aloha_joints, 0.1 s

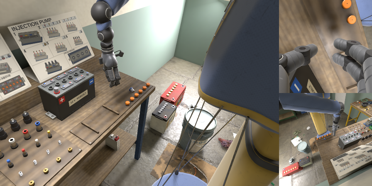R joints 88 25 -113 110 -71 -5 29, 621 -56 959, -9 -5 -99, -82 57 4, 28, tips 0 -26 177, 15 24 178, -15 24 178. Torso joints 909. Base. Camera 167 704 1565, 28 -74 -61, -91 -41 9
[1.543, 0.428, -1.980, 1.917, -1.234, -0.087, 0.503, 0.18, 0.000, -0.026, 0.177, 0.015, 0.024, 0.178, -0.015, 0.024, 0.178, 0.909, 0.000, 0.000, 0.000]

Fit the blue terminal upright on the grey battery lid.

[1.488, 0.518, -1.964, 1.954, -1.225, -0.124, 0.770, 0.18, 0.000, -0.026, 0.177, 0.015, 0.024, 0.178, -0.015, 0.024, 0.178, 0.910, 0.000, 0.000, 0.000]
